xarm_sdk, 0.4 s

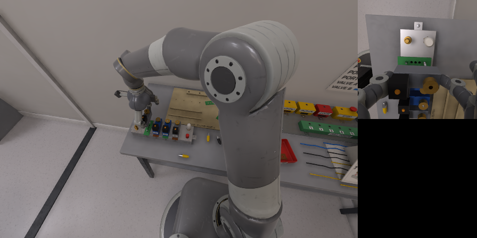R 381 432 139, 0 0 -100, 100 7 0, 74, tips 0 -50 176, 30 98 175, 0 47 178, -30 95 176. Camera 10 174 731, 55 14 -83, 24 -97 0
arm.set_servo_cartesian([381.0, 431.5, 139.0, 179.8, 0.1, 93.8])
arm.set_gripper_position(413)
arm.move_thumb(0.0, -50.3, 175.7)
arm.move_index(30.3, 97.8, 175.5)
arm.move_middle(0.0, 46.9, 178.0)
arm.move_ring(-30.3, 94.9, 176.0)

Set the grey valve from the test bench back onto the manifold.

arm.set_servo_cartesian([379.9, 431.7, 134.1, 179.8, 0.1, 93.8])
arm.set_gripper_position(329)
arm.move_thumb(0.0, -33.9, 173.6)
arm.move_index(30.3, 97.7, 175.5)
arm.move_middle(0.0, 22.0, 173.9)
arm.move_ring(-30.3, 95.5, 175.7)
